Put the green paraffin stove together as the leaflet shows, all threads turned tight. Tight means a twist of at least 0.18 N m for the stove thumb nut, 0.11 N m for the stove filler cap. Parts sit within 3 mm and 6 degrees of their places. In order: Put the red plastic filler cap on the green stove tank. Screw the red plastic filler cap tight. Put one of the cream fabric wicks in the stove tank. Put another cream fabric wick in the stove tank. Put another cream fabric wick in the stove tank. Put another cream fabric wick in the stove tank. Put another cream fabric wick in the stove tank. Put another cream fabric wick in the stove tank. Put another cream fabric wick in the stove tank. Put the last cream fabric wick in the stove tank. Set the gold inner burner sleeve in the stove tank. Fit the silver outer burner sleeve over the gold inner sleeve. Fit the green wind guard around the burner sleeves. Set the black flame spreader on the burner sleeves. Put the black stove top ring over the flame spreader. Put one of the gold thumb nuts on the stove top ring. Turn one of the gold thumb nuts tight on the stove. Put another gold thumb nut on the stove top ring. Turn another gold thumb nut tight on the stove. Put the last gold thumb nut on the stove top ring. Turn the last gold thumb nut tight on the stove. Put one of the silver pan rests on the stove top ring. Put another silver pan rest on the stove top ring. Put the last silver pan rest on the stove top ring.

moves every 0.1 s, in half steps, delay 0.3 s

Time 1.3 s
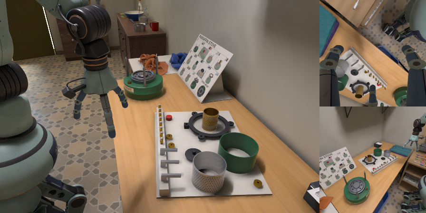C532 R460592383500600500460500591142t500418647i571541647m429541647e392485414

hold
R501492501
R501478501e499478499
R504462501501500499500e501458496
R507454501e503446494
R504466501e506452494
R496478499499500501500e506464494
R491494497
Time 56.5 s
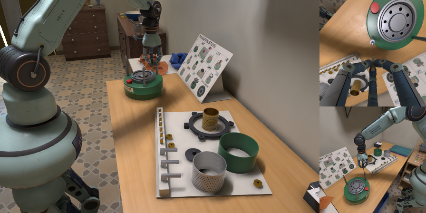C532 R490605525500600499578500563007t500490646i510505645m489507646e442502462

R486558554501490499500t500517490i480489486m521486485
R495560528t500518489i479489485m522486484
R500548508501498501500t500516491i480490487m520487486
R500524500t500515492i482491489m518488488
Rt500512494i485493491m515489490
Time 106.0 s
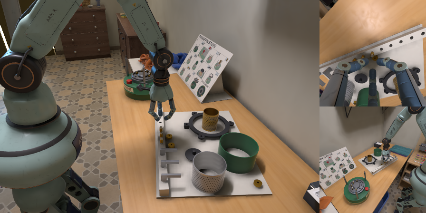C532 R500633441500600500577500563023t500481647i516510646m483510646e456496429

R500548500
R500534500
R500516500
hold
R500500500
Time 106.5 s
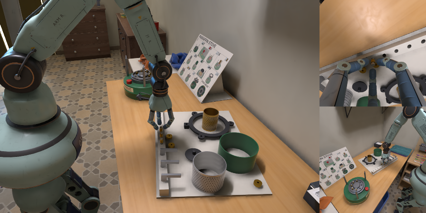C532 R499645440499600500577500563023t500481647i516510646m483510646e463504431

hold
Rt500506499i496498500m503498500
hold
Rt500505500i496497500m504498500
Rt500504500i496497500m504498500
Rm504498500
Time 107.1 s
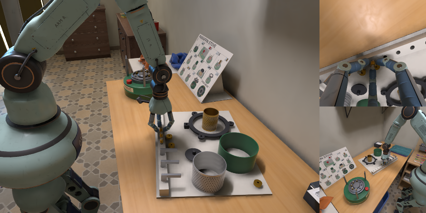C532 R499646440500600500577500563019t500484646i515509647m484509646e464504431

Rt500502500m504498500
Rt500508496i489494493m511494494
Rt500517490i478488484m521488485
Rt500520488i475486481m523486482
Rt500517490i478488485m521488485
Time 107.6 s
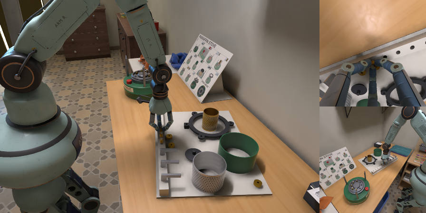C532 R499646440500600500577500563010t500488647i511506647m488507647e464504431

Rt500517489i478488484m521487484
Rt500518489i477488484m522487484
hold
Ri476487482m523486482
R500498500t500518489
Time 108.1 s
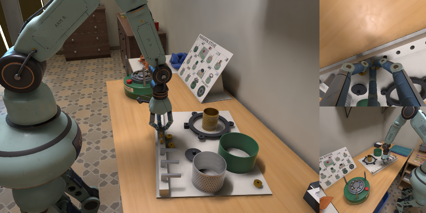C532 R499646440500600500577500563006t500490645i510505645m489506646e464504431

R500480500
R500460500
R500442500
R499428504
R492420523500494500500
R483420545500488500500
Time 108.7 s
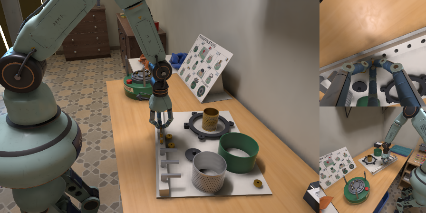C532 R499640440500600500577500563006t500490645i510505645m490506645e459499430

R475438568500484500500
R471456586500480500500
R470466594499478501500
R470468594499476501500
R468466595501476501500
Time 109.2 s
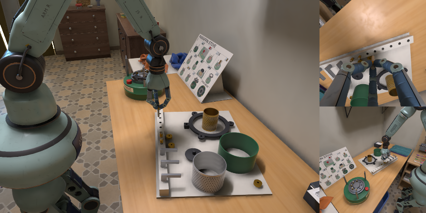C532 R496622450501600500572499569006t500490645i510505645m490506645e447490431

R468466595501476501500
R468466592501478501500
R468466595501478501500
R470468594503476500500
R470468594503476500500
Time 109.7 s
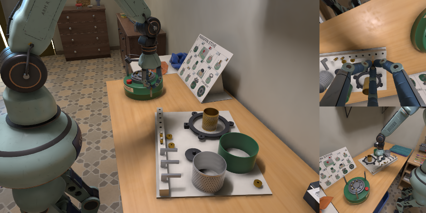C532 R487612478500600499554501584006t500490645i510505645m490506645e438488441

R468466592500478500500
R468468592500478500500
R470468594501478501500
R470466594501476501500
R467468594501476501500t500519488m523485481
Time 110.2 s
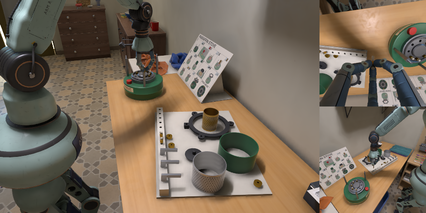C532 R479602504500600499534501594006t500490645i510505645m490506645e433490451

R468472595500478500500
R468486595500478500500
R468504595501476501500
R474536581503480500500t500520488i475487482m524485481
R479562564501484499500
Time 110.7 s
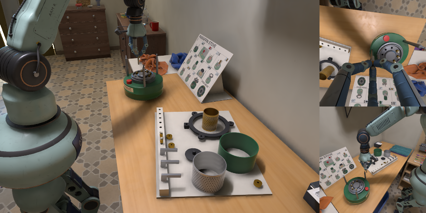C532 R472595527500600499515501599006t500490645i510505645m490506645e431494461

R486580543500488500500
R493582521
R499566507
R499548501503500500500
R500524500
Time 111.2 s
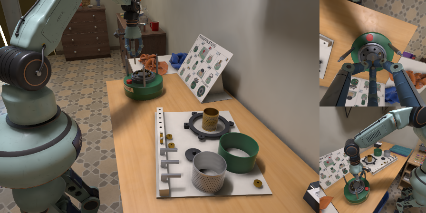C532 R465608548500600499497501600006t500490645i510505645m490506645e432510478

hold
hold
hold
R501518499500500503500
R500538497499500504500
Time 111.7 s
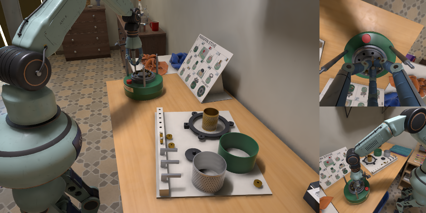C532 R465617549500600500497500600006t500490645i510505645m490506645e433512479

R501546499
R501544501
R500542500
R499536499
R500520500
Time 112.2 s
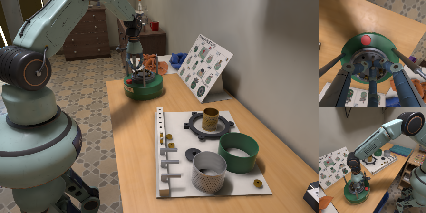C532 R465626548498600499497501600006t500490645i510505645m490506645e435517482

R500506500
hold
hold
Rt500515492i481490488m518488487
Rt500505497i493496496m507496496
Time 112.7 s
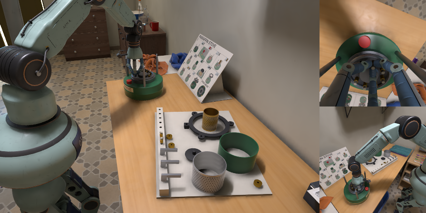C532 R465631548498600499497501600006t500490645i510505645m489506645e435519483

Rt500499500i501500500m499500500
Rt500497500i503502500m498501500
Rt500495500i504502500m496502500
hold
Rt500498500
Ri501501500
Rm498501501
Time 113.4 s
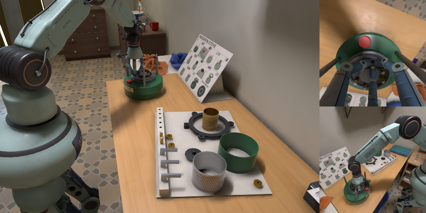C532 R465631548498600499497501600015t500485646i514507646m486508645e435519483

hold
R500496500m498502501
R500476500
R501452499t500499500m499501500
R503426491501502501500t500498500i501501500
R506410483500504500500t500497501i502501501
